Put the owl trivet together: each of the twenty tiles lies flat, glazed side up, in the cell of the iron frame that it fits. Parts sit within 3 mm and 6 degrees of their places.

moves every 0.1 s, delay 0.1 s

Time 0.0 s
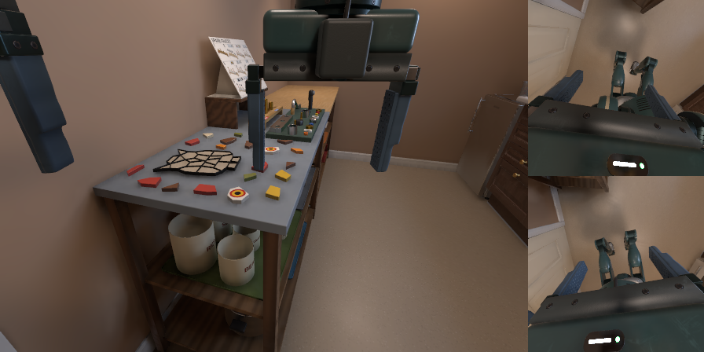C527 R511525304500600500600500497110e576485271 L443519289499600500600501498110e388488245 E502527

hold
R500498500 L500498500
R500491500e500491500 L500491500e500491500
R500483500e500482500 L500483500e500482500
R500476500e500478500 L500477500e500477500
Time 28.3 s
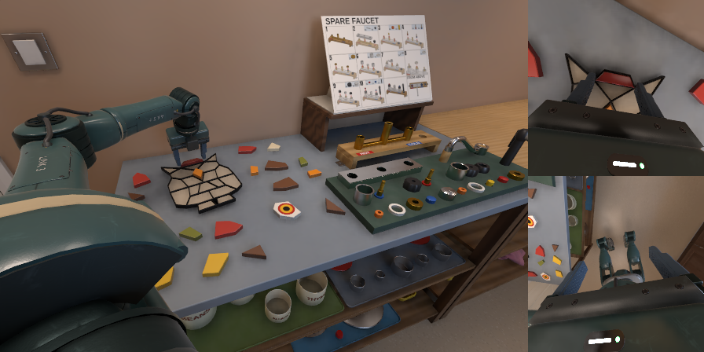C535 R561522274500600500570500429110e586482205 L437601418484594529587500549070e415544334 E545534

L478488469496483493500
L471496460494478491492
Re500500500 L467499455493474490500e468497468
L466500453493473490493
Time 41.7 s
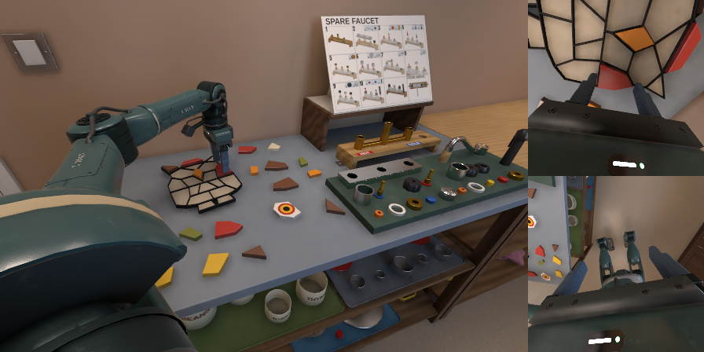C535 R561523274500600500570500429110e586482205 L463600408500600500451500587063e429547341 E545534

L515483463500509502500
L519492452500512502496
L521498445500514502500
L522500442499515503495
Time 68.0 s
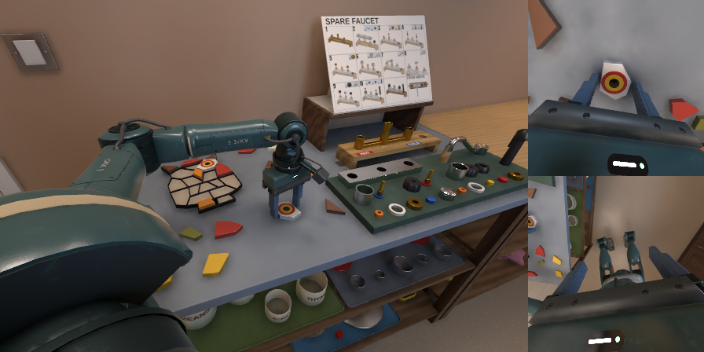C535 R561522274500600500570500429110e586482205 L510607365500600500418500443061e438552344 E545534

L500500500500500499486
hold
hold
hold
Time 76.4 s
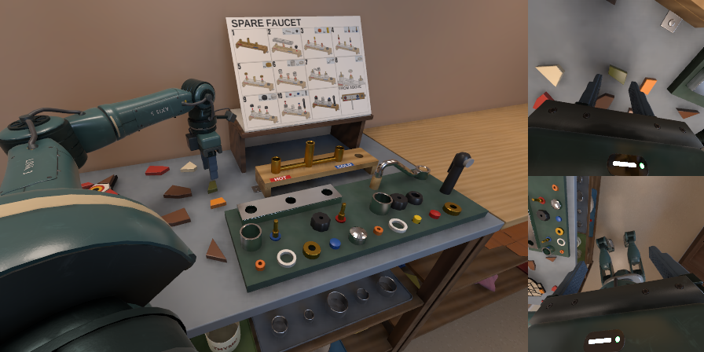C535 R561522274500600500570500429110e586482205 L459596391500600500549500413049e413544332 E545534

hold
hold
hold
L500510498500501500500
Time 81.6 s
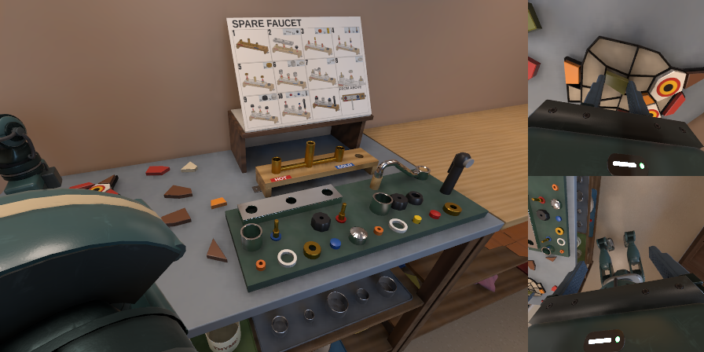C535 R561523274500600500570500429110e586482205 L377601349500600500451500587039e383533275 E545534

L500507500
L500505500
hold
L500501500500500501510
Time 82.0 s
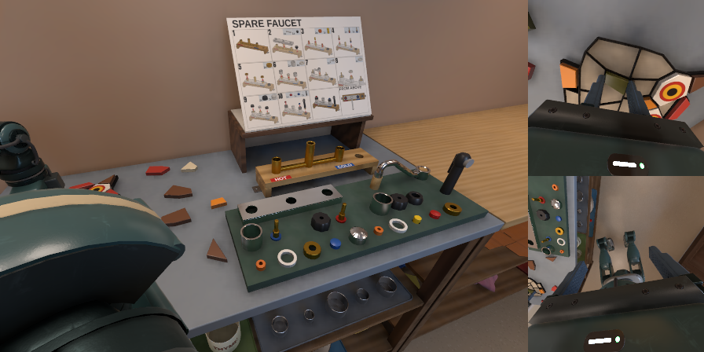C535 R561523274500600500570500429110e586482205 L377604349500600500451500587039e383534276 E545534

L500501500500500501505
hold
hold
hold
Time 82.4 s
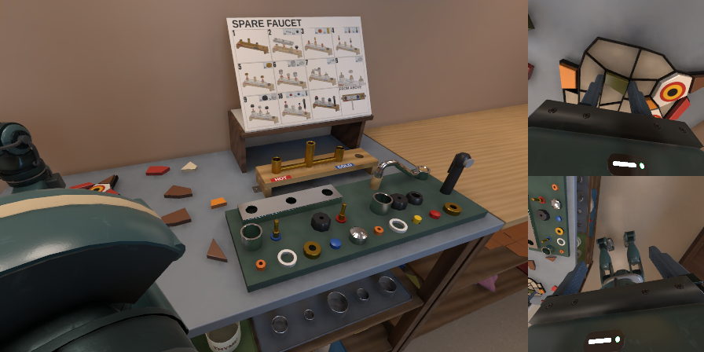C535 R561523274500600500570500429110e586482205 L377605349499600500451500587044e383534276 E545534

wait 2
L500493500
L502485502
L508480508501498499500
L516478517502495499500e501499510
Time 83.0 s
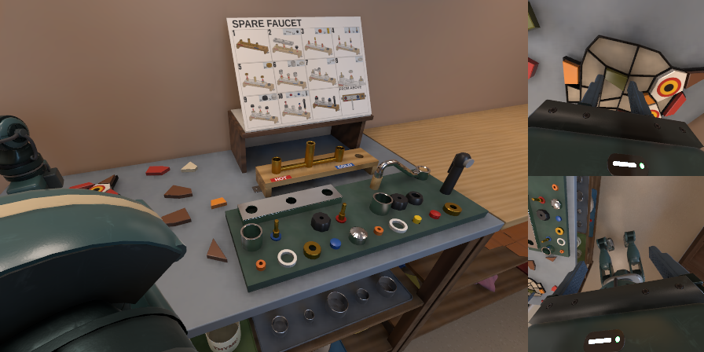C535 R561523274500600500570500429110e586482205 L378601350499600500451500587044e383533276 E545534

L525484528502491499500
L532493536503489498503
L536499541503488498500
L538500543504487498500e508507536
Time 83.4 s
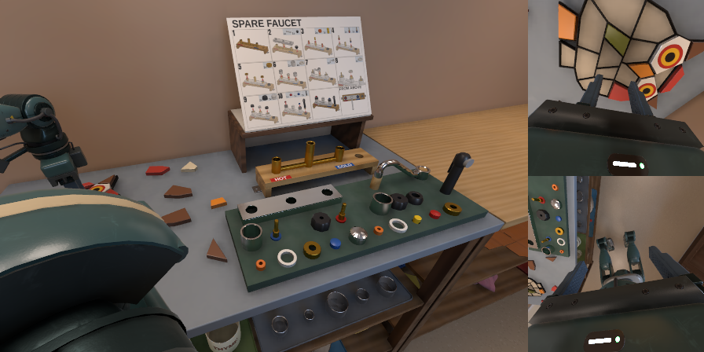C535 R561523274500600500570500429110e586482205 L389595363501600504440498580047e384532284 E545534

L539500544504486497500
L539500544504486497500
L540500544504487497500
L540500544504487497500
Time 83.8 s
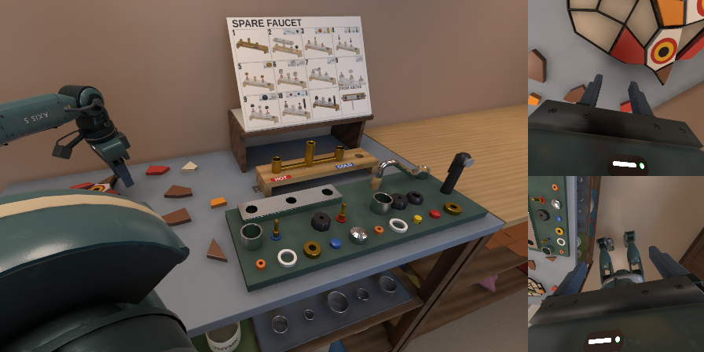C535 R561522274500600500570500429110e586482205 L406595382504599510425496565047e389535301 E545534

L539501544503487497500
L538502544503487496503
L537506542503487496500
L535511539504488497500
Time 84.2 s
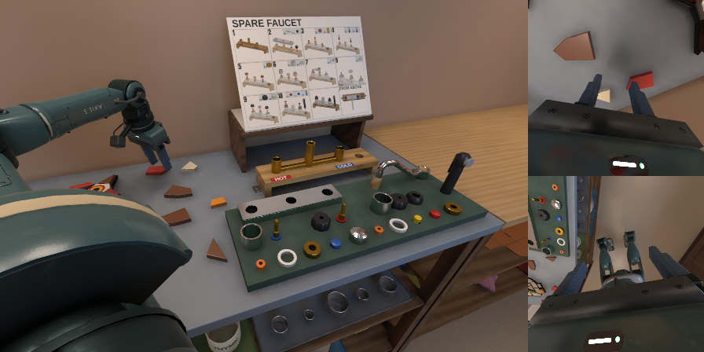C535 R561522274500600501570500429110e586482205 L423595401506599516413498549050e399538318 E545534

L529512533503490497500
L522511526502492498500
L515508517502495498500
L509506510502497499500
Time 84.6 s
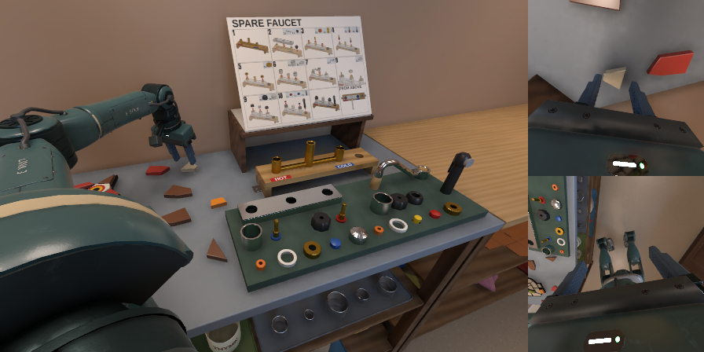C535 R561522274500600500570500429110e586482205 L434600413507598519407500537050e410543330 E545534

L503504504
hold
hold
L499500500
hold
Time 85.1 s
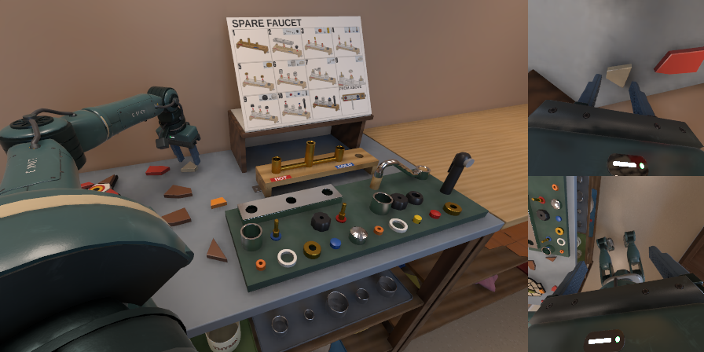C535 R561522274500600500570500429110e586482205 L437602416508597521406500535050e412544332 E545534

hold
L500506500
L500511500
L500511500
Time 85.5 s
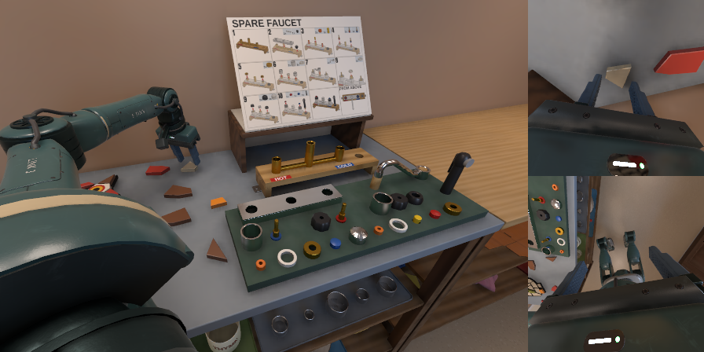C535 R561522274500600500570500429110e586482205 L437602416508597521406500535050e412544332 E545534

L500509500
L500506500
hold
L500501500
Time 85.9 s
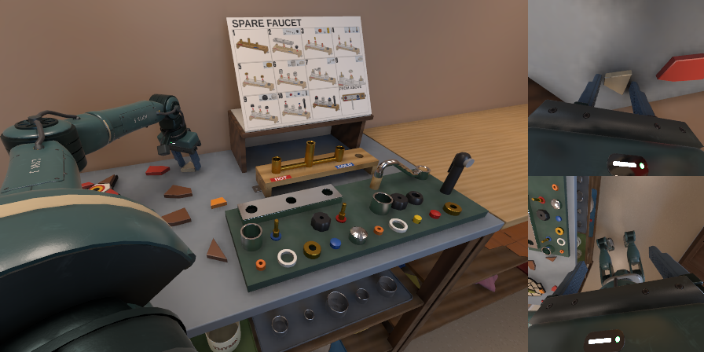C535 R561522274500600500570500429110e586482205 L437607416508597521406500535050e413545332 E545534

L500501500500500500485
hold
L500500500
hold
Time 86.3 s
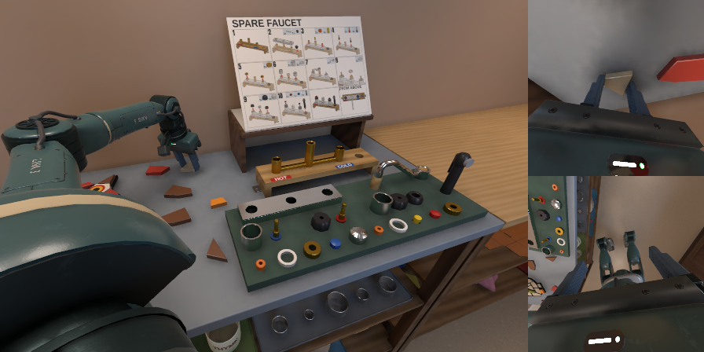C535 R561522274500600500570500429110e586482205 L437607416508597521406500535039e413545332 E545534

hold
L500500500500500500495
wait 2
L500493500
L499485499499499500500
L494479492498491499500
L487476484496482498500
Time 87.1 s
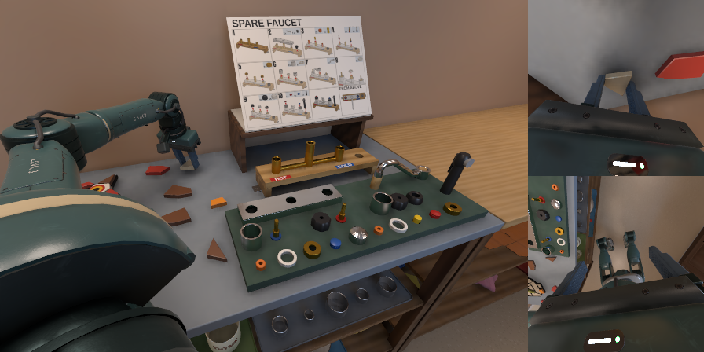C535 R561522274500600500570500429110e586482205 L437604416508598521406500534039e413545332 E545534

L478475474494472498500
L472477466493463498500
L468486461493457498500e473492473
L466496459493455499500e475494471
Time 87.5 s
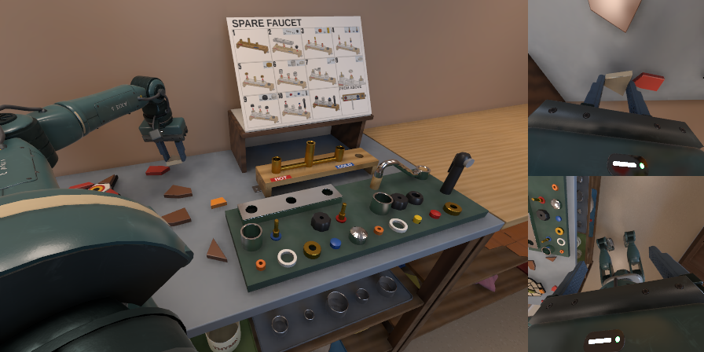C535 R561522274500600500570500429110e586482205 L428594405503599516400504495039e404540325 E545534

L465501458493454500500e478494472
L465501458494453501500e480492471
L466500458495453502500e481493468
L466500458496453503500
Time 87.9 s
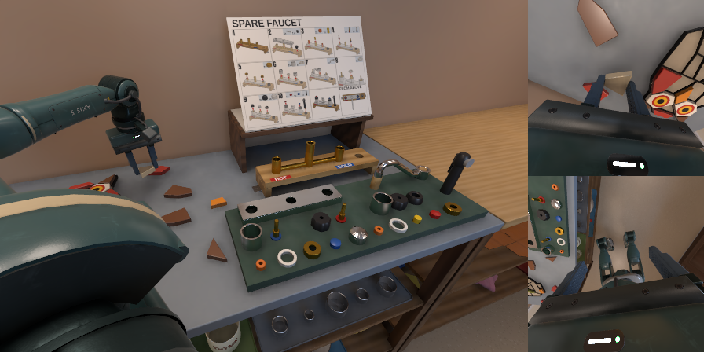C535 R561522274500600500570500429110e586482205 L413593388495600507426501432039e394538312 E545534

L466500459498453504500
L466501459499453505500
L467505461499455506500e490493471
L469509463499459506500e492495473
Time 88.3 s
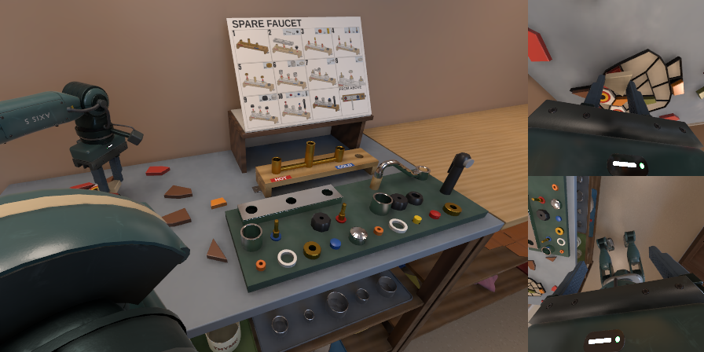C535 R561523274500600500570500429110e586482205 L398593370487599498488497401039e388533298 E545534

L474511470501465506500e494497478
L480510476501472505500
L487508484500482504500
L492506491500490502500
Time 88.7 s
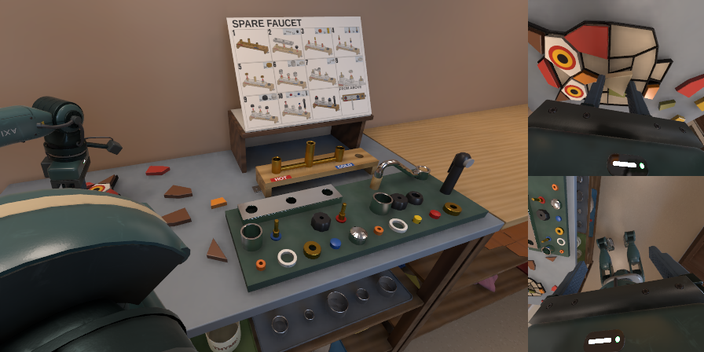C535 R561522274500600500570500429110e586482205 L388597357482598491536498407039e385532288 E545534

L497504496500495501500
hold
hold
L500500501
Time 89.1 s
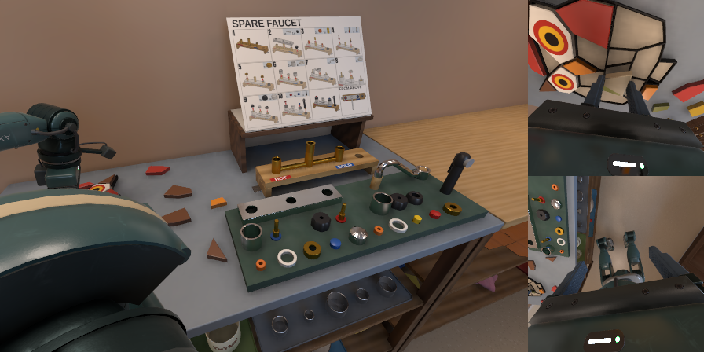C535 R561522274500600500570500429110e586482205 L385599353480597489549500413039e385531286 E545534

hold
hold
L499504500
L499507501501501500500
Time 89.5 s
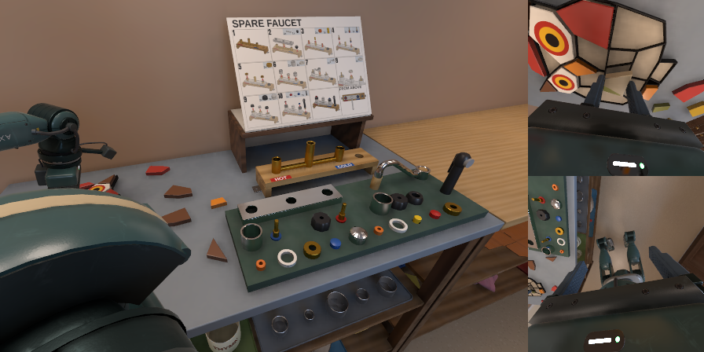C535 R561522274500600500570500429110e586482205 L385599354480597489549500413039e385531287 E545534

L499509501
L500509500
L500507500
L500504500
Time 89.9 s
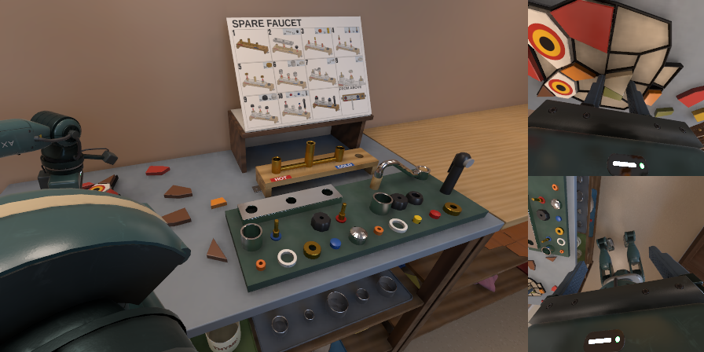C535 R561522274500600500570500429110e586482205 L384603354480597490548500412039e385532287 E545534

L500503501
L500502501500500500510
L500500501500500500505
L500500500
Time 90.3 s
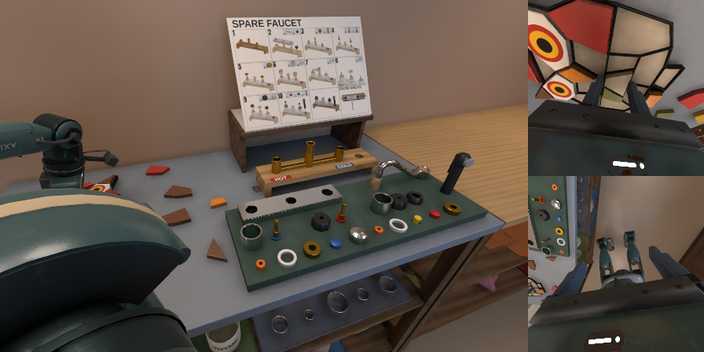C535 R561522274500600500570500429110e586482205 L384604354480597489548500412047e385532287 E545534

hold
hold
hold
L500494500
L502486501
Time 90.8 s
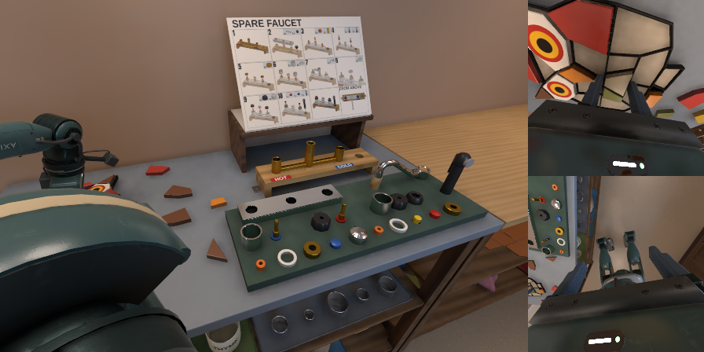C535 R561522274500600500570500429110e586482205 L384604354480597489548500412044e385532287 E545534

L509480505500503499500
L519479510500506497503e501502506
L531486517500510496500e503505515
L541495523500513495500e506506524
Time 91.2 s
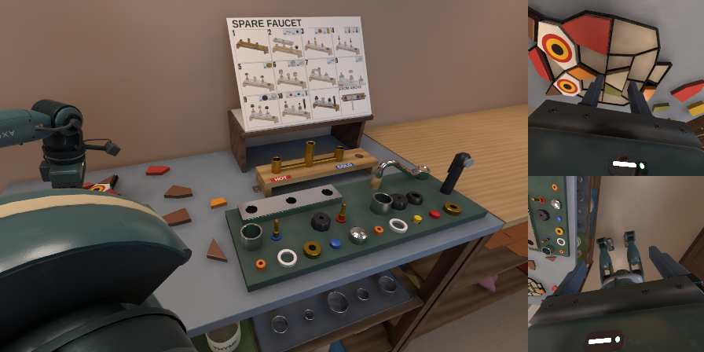C535 R561523274500600500570500429110e586482205 L388596356482598490544499410047e385531288 E545534

L547500526500514494500e508508528
L549501527501515493500e510509530
L549500528501515494500e512510531
L549501528502515494504
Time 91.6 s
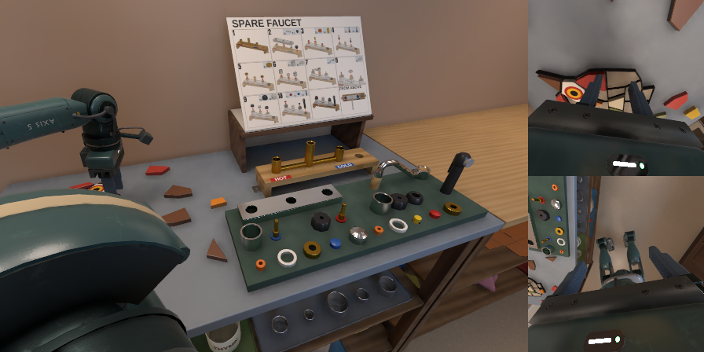C535 R561522274500600500570500429110e586482205 L408595367489599494525497403047e388534300 E545534

L548505527502515494500
L544510524502514494503
L537511521502512496500
L529510517502509497500
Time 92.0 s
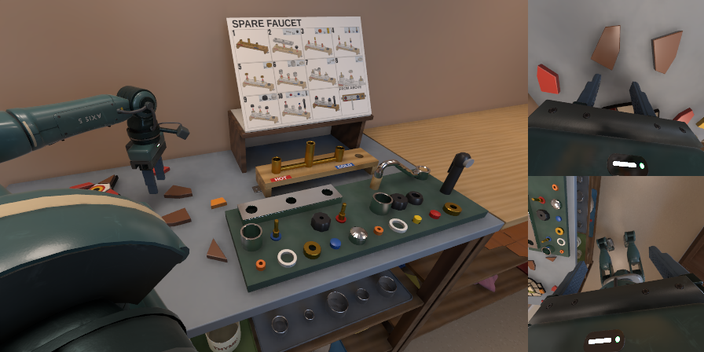C535 R561523274500600500570500429110e586482205 L428597378496600498502498400052e395538313 E545534

L519508511501506498500
L511507506501503498500
L505504503501501499500
hold
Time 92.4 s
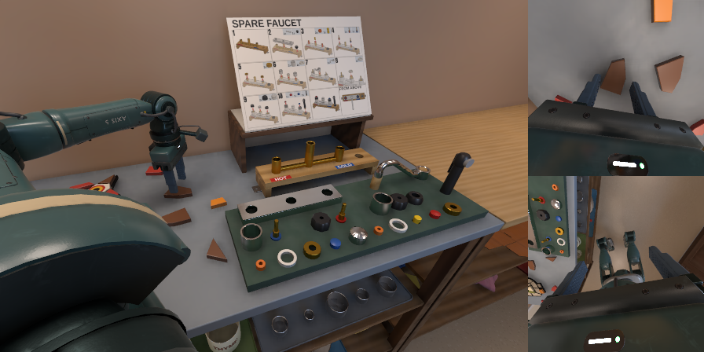C535 R561523274500600500570500429110e586482205 L437601383499600499492499400052e399539319 E545534

hold
L499507499
L500513499
L500513499
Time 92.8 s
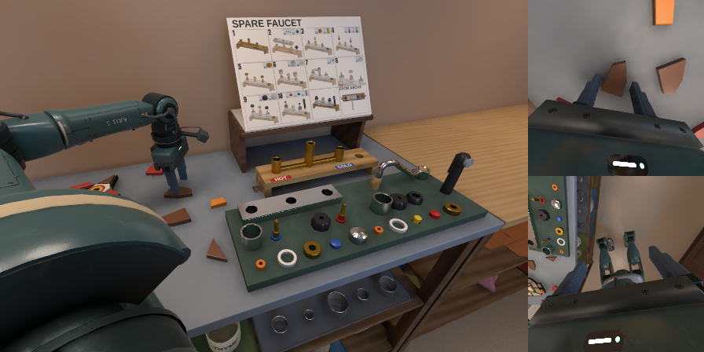C535 R561523274500600500570500429110e586482205 L438602384500600500492500400052e400539319 E545534

L500510500
L500507500
L500504500
hold
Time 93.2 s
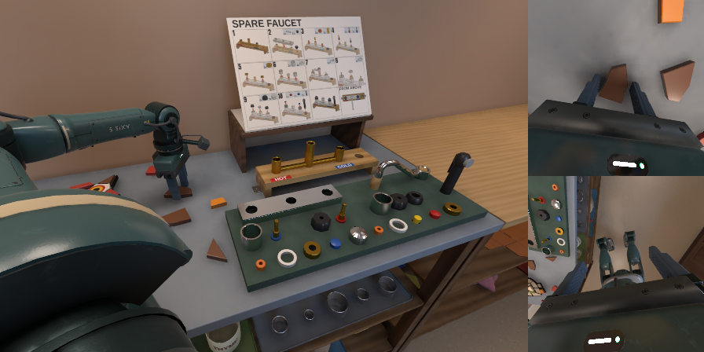C535 R561523274500600500570500429110e586482205 L438607384500600500492500400052e400540320 E545534

hold
L500500500500500500485
hold
hold
hold
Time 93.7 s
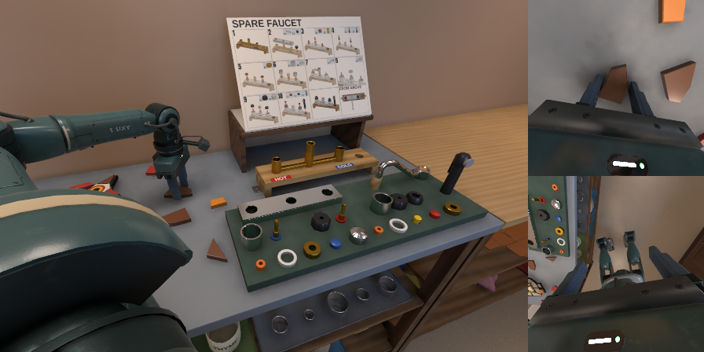C535 R561523274500600500570500429110e586482205 L438607384500600500492500400047e400540320 E545534

hold
hold
L500493500500500500495
L499486499500501500500
L493479494500505500500
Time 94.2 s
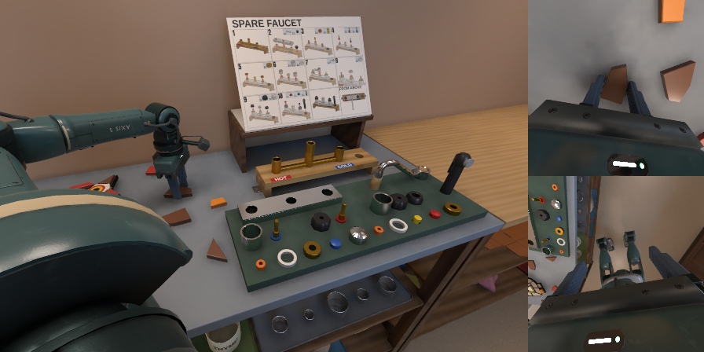C535 R561523274500600500570500429110e586482205 L438607384500600500492500400041e400539320 E545534

L484476489500511500500
L473477482500517500500e483496476
L466481476500522500500e480497469
L462490472500525500500
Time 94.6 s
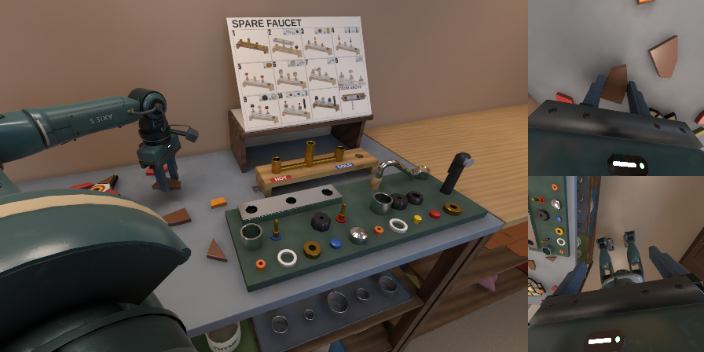C535 R561523274500600500570500429110e586482205 L431597379500600500477500403041e395538313 E545534

L461497472500526500500
L461501473500526501500
L463503475500524501500
L469507478500521500500e491500471
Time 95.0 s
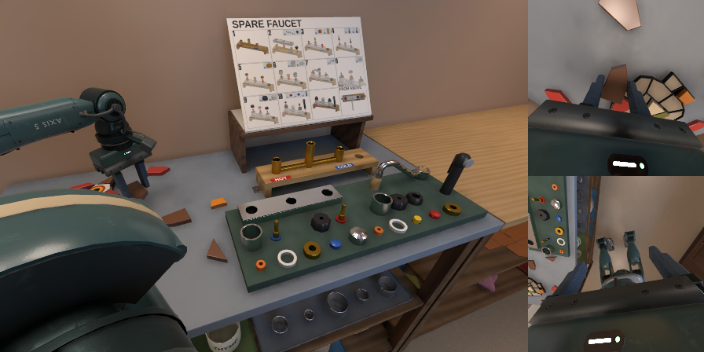C535 R561523274500600500570500429110e586482205 L415595367500600500442500418041e387535297 E545534

L477509483500517500500
L485508489500511500500
L491506494500506500500
L496504497
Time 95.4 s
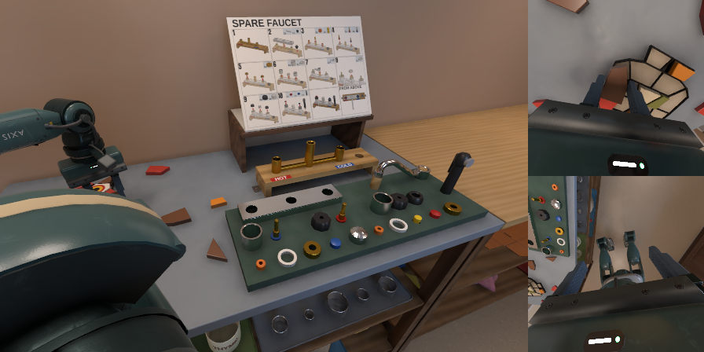C535 R561522274500600500570500429110e586482205 L404598359500600500424500435041e384535287 E545534

hold
hold
hold
L500504501
L500508501
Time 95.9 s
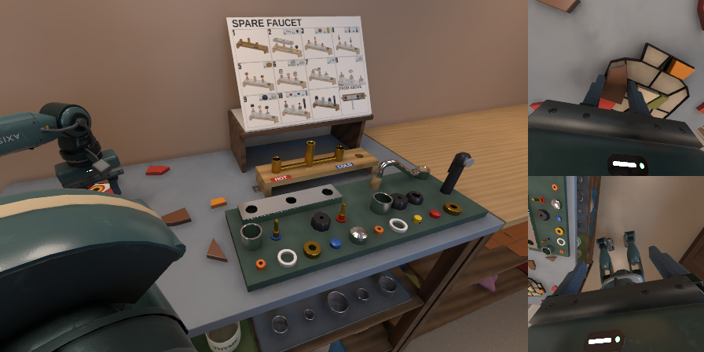C535 R561522274500600500570500429110e586482205 L403599359500600500422500437041e384535286 E545534

L500510501
L500509500
L500507500
L500505500
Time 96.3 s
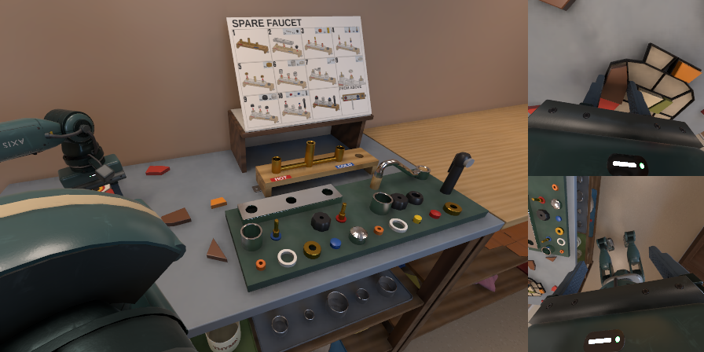C535 R561522274500600500570500429110e586482205 L403603359500600500422500437041e384535287 E545534

hold
L500501500500500500510
L500500500500500500505
L500500500
